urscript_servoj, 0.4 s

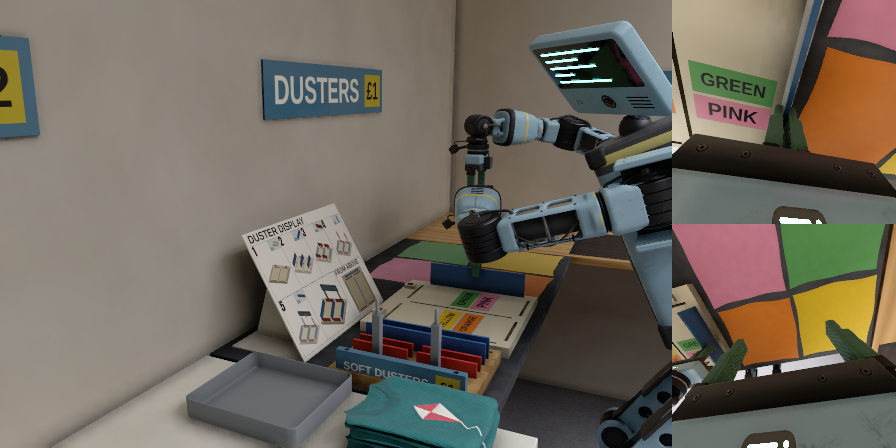R joints 135 47 -100 89 -76 94 -139, 545 -291 253, 0 1 -100, 0 -100 -1, 110. L joints 97 10 -79 92 72 -98 80, 463 -14 77, 0 1 -100, 1 -100 -1, 5. Torso joints 418. Base. Camera 80 1514 551, 46 -86 -21, -88 -47 -1
servoj([2.3580, 0.8120, -1.7521, 1.5486, -1.3293, 1.6445, -2.4176]) # right
rq_move(0) # right
servoj([1.6885, 0.1720, -1.3748, 1.6081, 1.2486, -1.7184, 1.3939]) # left
rq_move(243) # left
set_torso([0.418])
set_base([0.000, 0.000, 0.0000])

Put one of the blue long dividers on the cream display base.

servoj([2.3568, 0.8121, -1.7525, 1.5490, -1.3297, 1.6436, -2.4175]) # right
servoj([1.6798, 0.1733, -1.4040, 1.5970, 1.2397, -1.6855, 1.3897]) # left
rq_move(254) # left
set_base([0.000, 0.000, -0.0001])
